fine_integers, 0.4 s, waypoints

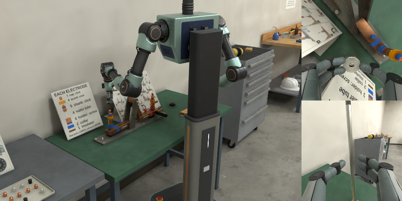R 337 -403 235, 76 -64 -4, -64 -76 0, 29, tips 0 -24 145, 12 23 146, -12 23 147. L 411 333 181, 0 0 -100, -86 51 0, 28, tips 0 24 129, 12 -21 131, -12 -20 131. Base. Camera -1345 1186 940, 78 -52 -36, -56 -83 -1
33703,-40293,23513,18513,-6772,17867,2916,0,-2372,14535,1152,2257,14619,-1151,2251,14672,41137,33309,18087,15466,-27298,-27,2827,0,2445,12948,1151,-2145,13075,-1151,-2038,13056,0,0,0

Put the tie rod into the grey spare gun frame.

34493,-40950,23513,18515,-6782,17853,2915,0,-2415,14536,1151,2251,14624,-1152,2245,14677,41125,33326,18103,15466,-27295,-29,1336,0,850,12134,1152,-746,12370,-1152,-748,12450,7,6,-5
